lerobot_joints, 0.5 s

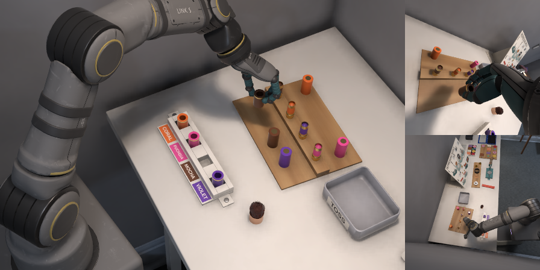R joints -21 30 -6 93 -42 55 101, 547 43 103, 1 0 -100, 50 -87 0, 15, tips 13 25 105, 21 52 105, 6 53 106. Torso joints 501. Base. Camera -61 -569 1107, 36 48 -80, 80 -60 1
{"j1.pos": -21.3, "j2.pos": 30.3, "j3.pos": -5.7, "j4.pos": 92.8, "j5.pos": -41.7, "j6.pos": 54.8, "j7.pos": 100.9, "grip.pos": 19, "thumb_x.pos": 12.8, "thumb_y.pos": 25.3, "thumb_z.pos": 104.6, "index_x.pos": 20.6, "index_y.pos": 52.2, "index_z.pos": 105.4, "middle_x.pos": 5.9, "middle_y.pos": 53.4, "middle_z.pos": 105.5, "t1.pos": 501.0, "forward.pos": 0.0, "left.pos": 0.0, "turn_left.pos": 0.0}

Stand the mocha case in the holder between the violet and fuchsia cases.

{"j1.pos": -28.1, "j2.pos": 9.0, "j3.pos": -7.2, "j4.pos": 128.8, "j5.pos": -50.7, "j6.pos": 48.5, "j7.pos": 117.8, "grip.pos": 0, "thumb_x.pos": 13.1, "thumb_y.pos": 37.1, "thumb_z.pos": 101.5, "index_x.pos": 18.7, "index_y.pos": 47.2, "index_z.pos": 103.5, "middle_x.pos": 4.9, "middle_y.pos": 46.5, "middle_z.pos": 102.6, "t1.pos": 501.0, "forward.pos": -0.2, "left.pos": 0.0, "turn_left.pos": 0.0}
